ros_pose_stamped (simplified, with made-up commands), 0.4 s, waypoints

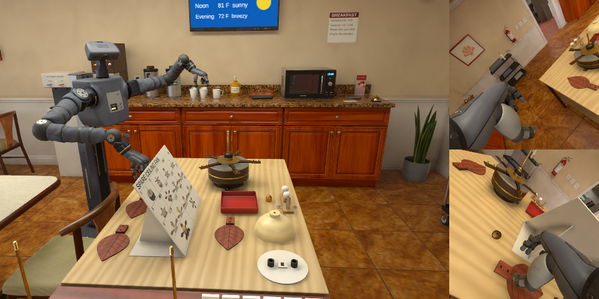R 567 -395 871, 5 -3 -100, 95 30 4, 50, tips 15 14 124, 24 79 125, 6 79 126, -10 40 66, -21 38 59. L 519 372 1177, 17 0 -98, -98 -1 -17, 37, tips 15 -11 124, 15 -82 125, 7 -43 74, -10 -40 66, -22 -39 60. Base. Camera 1395 -1477 1437, -35 88 -32, 93 36 -1
right_pose: {position: {x: 0.5666, y: -0.3953, z: 0.8709}, orientation: {x: 0.592, y: 0.806, z: 0.002, w: 0.027}}
right_gripper: {position: 0.0498}
right_thumb: {thumb_x: 0.0150, thumb_y: 0.0142, thumb_z: 0.1240}
right_index: {index_x: 0.0239, index_y: 0.0791, index_z: 0.1253}
right_middle: {middle_x: 0.0058, middle_y: 0.0789, middle_z: 0.1256}
right_ring: {ring_x: -0.0097, ring_y: 0.0401, ring_z: 0.0656}
right_little: {little_x: -0.0215, little_y: 0.0385, little_z: 0.0592}
left_pose: {position: {x: 0.5194, y: 0.3721, z: 1.1768}, orientation: {x: -0.707, y: 0.702, z: -0.062, w: 0.062}}
left_gripper: {position: 0.0371}
left_thumb: {thumb_x: 0.0147, thumb_y: -0.0108, thumb_z: 0.1243}
left_index: {index_x: 0.0146, index_y: -0.0825, index_z: 0.1250}
left_middle: {middle_x: 0.0066, middle_y: -0.0435, middle_z: 0.0737}
left_ring: {ring_x: -0.0096, ring_y: -0.0404, ring_z: 0.0658}
left_little: {little_x: -0.0215, little_y: -0.0390, little_z: 0.0596}
base: {forward: 0.0000, left: 0.0000, turn_left: 0.000}

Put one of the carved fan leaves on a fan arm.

right_pose: {position: {x: 0.5669, y: -0.3992, z: 0.7752}, orientation: {x: 0.590, y: 0.807, z: 0.002, w: 0.002}}
right_gripper: {position: 0.0503}
right_thumb: {thumb_x: 0.0150, thumb_y: 0.0140, thumb_z: 0.1241}
right_index: {index_x: 0.0240, index_y: 0.0785, index_z: 0.1259}
right_middle: {middle_x: 0.0057, middle_y: 0.0790, middle_z: 0.1256}
right_ring: {ring_x: -0.0097, ring_y: 0.0401, ring_z: 0.0657}
right_little: {little_x: -0.0213, little_y: 0.0385, little_z: 0.0593}
left_pose: {position: {x: 0.5194, y: 0.3721, z: 1.1767}, orientation: {x: -0.707, y: 0.702, z: -0.062, w: 0.062}}
left_gripper: {position: 0.0366}
left_thumb: {thumb_x: 0.0148, thumb_y: -0.0105, thumb_z: 0.1243}
left_index: {index_x: 0.0146, index_y: -0.0826, index_z: 0.1251}
left_middle: {middle_x: 0.0066, middle_y: -0.0435, middle_z: 0.0738}
left_ring: {ring_x: -0.0096, ring_y: -0.0404, ring_z: 0.0659}
left_little: {little_x: -0.0214, little_y: -0.0390, little_z: 0.0596}
